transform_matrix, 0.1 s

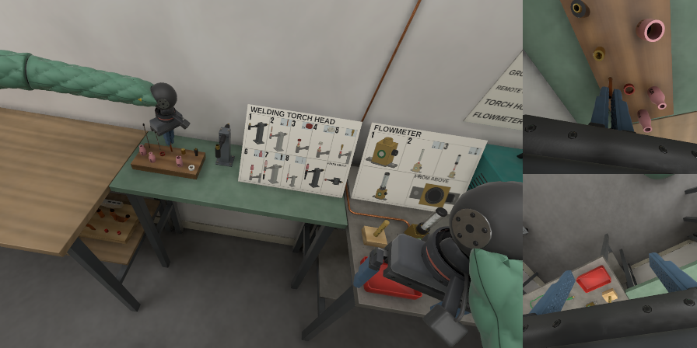R 499 -610 1212, 0 0 -100, 0 100 0, 110. L 880 151 937, 3 11 -99, -96 29 0, 6. Base. Camera 289 -422 1604, 65 19 -73, 38 -92 10
right matrix: -1.000 0.000 -0.002 0.499 0.000 1.000 0.001 -0.610 0.002 0.001 -1.000 1.212; gripper: 0.110
left matrix: -0.284 -0.958 0.027 0.880 -0.952 0.286 0.107 0.151 -0.110 0.005 -0.994 0.937; gripper: 0.006
base: 0.000 0.000 0.000

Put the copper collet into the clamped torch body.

right matrix: -1.000 0.000 -0.001 0.498 0.000 1.000 0.001 -0.610 0.001 0.001 -1.000 1.212
left matrix: -0.284 -0.958 0.028 0.880 -0.953 0.285 0.106 0.151 -0.109 0.003 -0.994 0.985; gripper: 0.005
